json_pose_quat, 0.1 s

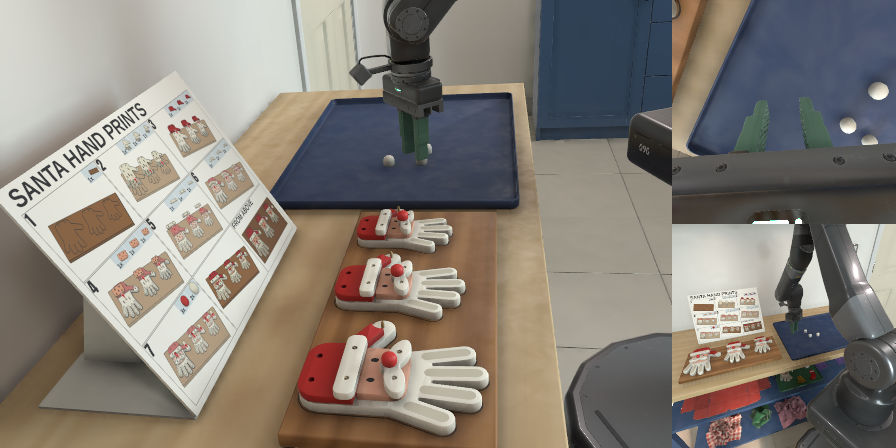R 526 -178 77, 0 0 -100, 24 -97 0, 30. Base. Camera 837 840 497, -14 -88 -46, -97 21 -10
{"arm": {"position": [0.526, -0.178, 0.077], "rotation": [0.002, -0.993, -0.122, 0.000], "gripper": 0.030}, "base": [0.000, 0.000, 0.000]}

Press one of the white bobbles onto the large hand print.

{"arm": {"position": [0.507, -0.222, 0.069], "rotation": [0.000, -0.979, -0.202, -0.001]}}
